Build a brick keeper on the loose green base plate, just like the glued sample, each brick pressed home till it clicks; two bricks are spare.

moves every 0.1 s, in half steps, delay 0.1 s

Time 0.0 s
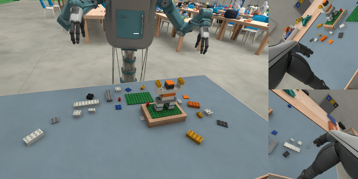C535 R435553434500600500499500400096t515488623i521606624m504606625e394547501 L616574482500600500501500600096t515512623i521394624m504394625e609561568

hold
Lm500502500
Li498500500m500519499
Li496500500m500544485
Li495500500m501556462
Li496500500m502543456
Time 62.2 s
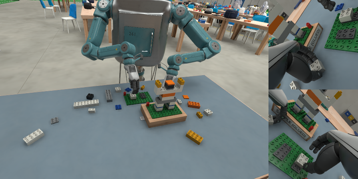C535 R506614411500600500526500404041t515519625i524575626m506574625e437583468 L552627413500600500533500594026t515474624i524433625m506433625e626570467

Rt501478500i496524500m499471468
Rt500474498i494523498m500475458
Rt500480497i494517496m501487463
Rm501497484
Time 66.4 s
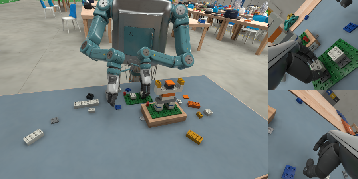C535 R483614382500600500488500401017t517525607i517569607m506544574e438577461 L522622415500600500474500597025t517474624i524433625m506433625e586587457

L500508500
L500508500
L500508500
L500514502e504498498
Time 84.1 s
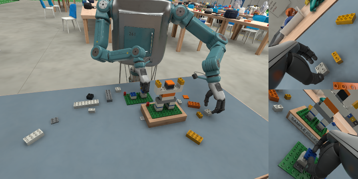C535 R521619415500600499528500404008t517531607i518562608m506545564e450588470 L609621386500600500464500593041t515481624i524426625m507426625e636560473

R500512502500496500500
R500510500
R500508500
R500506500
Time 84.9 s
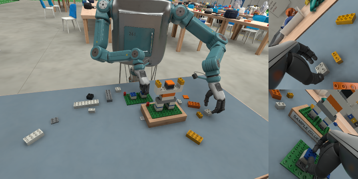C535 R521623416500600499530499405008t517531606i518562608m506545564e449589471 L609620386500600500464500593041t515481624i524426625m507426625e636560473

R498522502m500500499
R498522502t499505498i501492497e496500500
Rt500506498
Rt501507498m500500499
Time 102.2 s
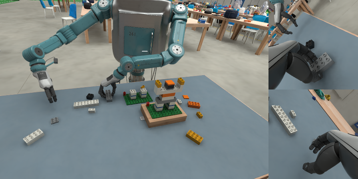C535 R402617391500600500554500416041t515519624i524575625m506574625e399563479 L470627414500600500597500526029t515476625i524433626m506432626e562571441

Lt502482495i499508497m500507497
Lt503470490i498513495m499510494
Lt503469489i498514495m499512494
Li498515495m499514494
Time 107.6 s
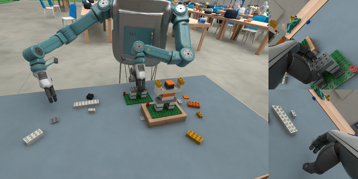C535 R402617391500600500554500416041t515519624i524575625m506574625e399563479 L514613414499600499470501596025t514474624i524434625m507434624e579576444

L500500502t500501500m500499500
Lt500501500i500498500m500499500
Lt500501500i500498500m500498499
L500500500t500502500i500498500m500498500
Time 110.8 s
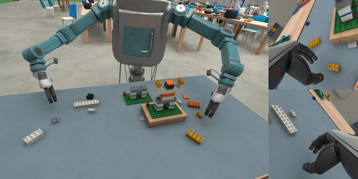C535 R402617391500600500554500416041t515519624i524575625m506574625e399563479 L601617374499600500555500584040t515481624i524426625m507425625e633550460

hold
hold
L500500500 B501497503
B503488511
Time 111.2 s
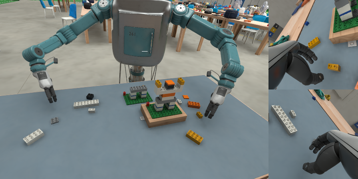C535 R402617390500600500554500416041t515519624i524575625m506574625e399563479 L601617374500600500554500584040t515481624i524426625m507425625e633550460

B506475523
B509463535
B511453544
B513446551
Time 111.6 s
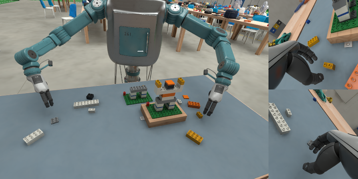C535 R401617377500600500563500422041t515519624i524575625m506574625e388563465 L600617381500600500546500589040t515481624i524426625m507425625e623550470

B515441555
B516440557
B516442555
B514447551
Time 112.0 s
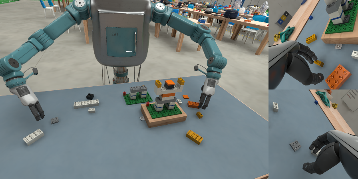C535 R401617355500600500575500434041t515519624i524575625m506574625e374563439 L596617393500600500530500595040t515481624i524426625m507425625e604550484

B512455544
B509464534
B506476523
B503488511
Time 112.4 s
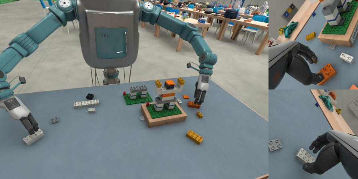C535 R403617341500600500582500442041t515519624i524575625m506574625e367563421 L593617400500600500519500598040t515481624i524426625m507425625e591550491

hold
hold
hold
hold
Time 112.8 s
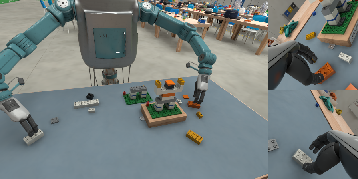C535 R403617340500600500582500443041t515519624i524575625m506574625e367563421 L593617400500600500519500598040t515481624i524426625m507425625e591550492

hold
hold
R505522498
R509544495
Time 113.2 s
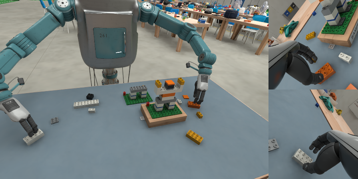C535 R403619340500600500582500443041t515519624i524575625m506574625e368563421 L593617400500600500519500598040t515481624i524426625m507425625e591550492

R508548497
R503536499t500504500i500497500m500497500
R502524501t500506500i500495500m500495500
R500512500t500506500m500495500
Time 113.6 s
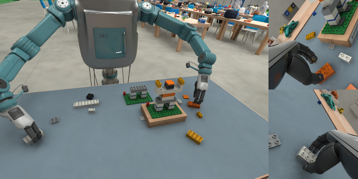C535 R404627340500600500582500443036t515522625i524572625m506572625e372566420 L593617400500600500519500598040t515481624i524426625m507425625e591550492

Rt500505500i500495500m500495500
Rt500504500i500495500m500495500
Rt500499500i500495500m500499500
Rt500506499i499498500m500498499
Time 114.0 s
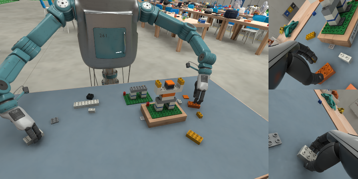C535 R404627340500600500582500443029t515524625i524568626m506568626e372566420 L593617400500600500519500598040t515481624i524426625m507425625e591550492

Rt501518495i499494498m500493497
Rt503529490i498489496m500488495
Rt503530489i498487495m499486494
Ri498485495m499485494
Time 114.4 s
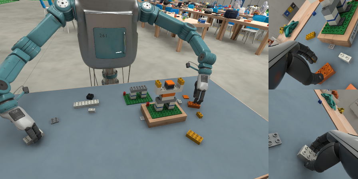C535 R404627340500600500582500443026t515527624i524568625m507568625e372566420 L593617400500600500519500598040t515481624i524426625m507425625e591550492

R500498500i498485496
R500490500
R504478502
R514462508500504500500
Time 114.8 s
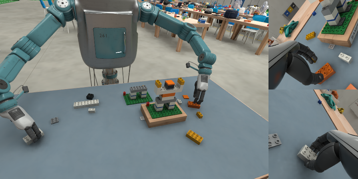C535 R405625340500600500582500443026t515527624i523568625m506568625e371566420 L593617400500600500519500598040t515481624i524426625m507425625e591550492

R525452518500508500500
R547448532500512500500
R567448545500514500500
R579454553501514498500
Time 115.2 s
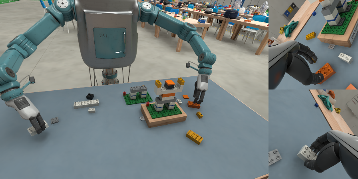C535 R414614346499600499577500436026t515527624i523568625m506568625e364565424 L593617400500600500519500598040t515481624i524426625m507425625e591550492

R582460556501514498500
R587466556501514498500
R587470556501516498500
R589472557501516498500
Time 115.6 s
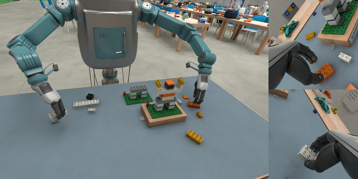C535 R432607358500600499570499428026t515527624i523568625m506568625e364566425 L593617400500600500519500598040t515481624i524426625m507425625e591550492

R588474559502514501500
R588476559502514501500
R589478557501516498500
R589480557501516498500
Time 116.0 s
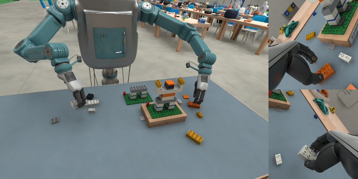C535 R451602371500600500561500421026t515527624i523568625m506568625e373571423 L593617400500600500519500598040t515481624i524426625m507425625e591550492

R588480559500514500500e570520481
R590482560500514500500e578518482
R590486560500514500500e587518486
R590486560500514500500
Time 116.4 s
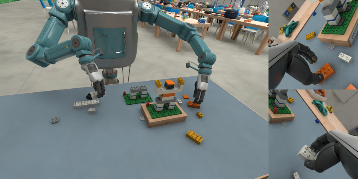C535 R469598383500600500552500415026t515527624i523568625m506568625e390576420 L593617400500600500519500598040t515481624i524426625m507425625e591550492

R590488560500514500500
R590490560500516500500e599506498
R590492560500516500500e594486489
R590496560500514500500e591468483
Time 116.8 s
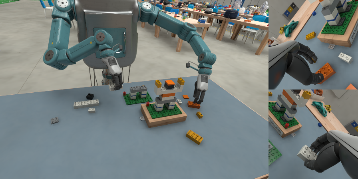C535 R489596396500600500542500409026t515527624i523568625m506568625e411576418 L593617400500600500519500598040t515481624i524426625m507425625e591550492

R588500559500514500500e593474498
R588504559500514500500e597486517
R586510558500514500500e593478517
R569522546500512500500e569470507
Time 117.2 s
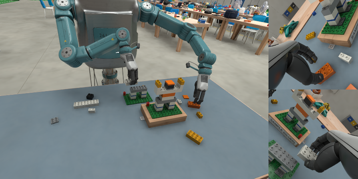C535 R507597409500600500532500405026t515527624i523568625m506568625e431571420 L593617400500600500519500598040t515481624i524426625m507425625e591550492

R548532530500508500500e543474502
R524532515501504498500e518484499
R506526505e502492496
R500516500e497494492
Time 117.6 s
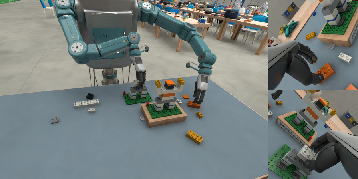C535 R514603413500600500528500404026t515527624i523568625m506568625e436567420 L593617400500600500519500598040t515481624i524426625m507425625e591550492

Re499492493
hold
Rt501528490
hold
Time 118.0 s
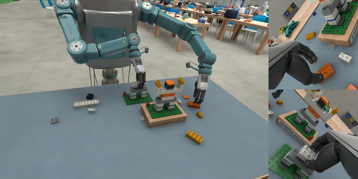C535 R514604413500600500528500404026t515527624i523568625m506568625e436566419 L593617400500600500519500598040t515481624i524426625m507425625e591550492

hold
R500506504e501496498
R500512509e502494496
R499514506e502494495
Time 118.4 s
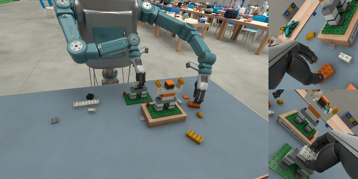C535 R514605414500600500528500404026t514527624i523568625m506568625e436566419 L593617400500600500519500598040t515481624i524426625m507425625e591550492

R501512503e501492494
R500508500e501490494
R500506500e501488494
R500508500e501490494
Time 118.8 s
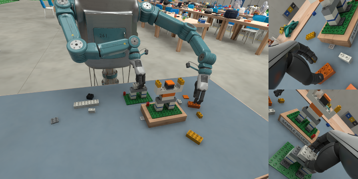C535 R514607414500600500528500404026t514527624i523568625m506568625e436564417 L593617400500600500519500598040t515481624i524426625m507425625e591550492

R500510500e502492496
R499514502e500498500
R499520502
R499526502
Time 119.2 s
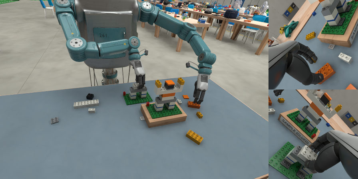C535 R514608414501600499528499404026t514527624i523568625m506568625e436562417 L593617400500600500519500598040t515481624i524426625m507425625e591550492

R497528501
R497524501t504529490
hold
hold
R497512501t502515496i499493498m500493498 L508524501
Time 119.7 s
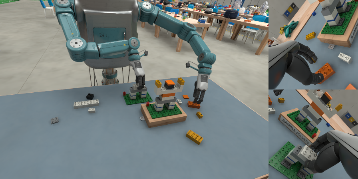C535 R514609414501600499528499404026t514527624i523567625m506567624e436563417 L593617400500600500519500598040t515481624i524426625m507425625e591550491

R499502502t499500500i500500501m500499500 L511546505
R499500502t499499500i500501500m500501500 L507550503
Rt500499500i500501500m500501500 L504536502t500498500i500503500m499502500
Rt500499500i500502500m500502500 L500522500t500496500i500505500m499505500
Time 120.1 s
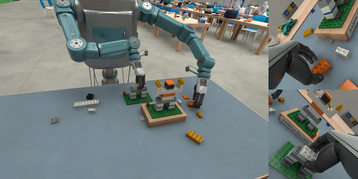C535 R514608414500600500528500404029t514525624i523569626m506569625e436563417 L594625401500600500519500598040t515481624i524426625m507425625e589554490

R500500500t500498500i500502500m500502500 L500512500500498500500i500505500
R500494500t500493500i500506500m500506500 Lt500496500i500505500m500504500
R500484500t501494500i500505500 Lt500497500i500505500m500504500
R500474500t501496500i500502500m500502500 Lt500497500i500505500m500504500
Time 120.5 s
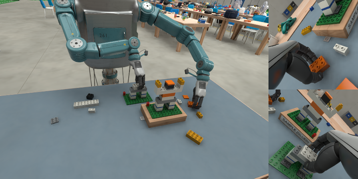C535 R514608414500600500528500404037t514521624i523573626m506573625e436562417 L594627401500600500518500598031t515477624i524432625m506431625e589555490

R500468500e506474487 Lt500502500i499500500m500504500
R500474500e507468485 Lt500499500i499502500m501500500
R500482500e505474489 Lt501488497i499506498m500504498
Ri501500500e504486495 Lt502476494i499512497m500508497
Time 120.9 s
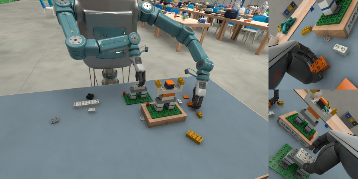C535 R514602414500600500528500404040t515519624i523574626m506574625e437557414 L594627401500600500518500598030t515478624i524433626m506433625e589555490

R500498500 Lt503470490i498515495m499513495
hold
Li498516495m499514495
R498498499 L500498500
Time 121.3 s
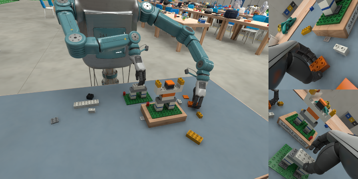C535 R514601414500600500528500404040t515519624i524574626m506574625e437556414 L594627401500600500518500598026t515474624i524434625m506434625e589555490

R488494497 L500490500
R475490493 L497478501
R454492486 L486464502500496500500
R435500480 L467456505500492500500
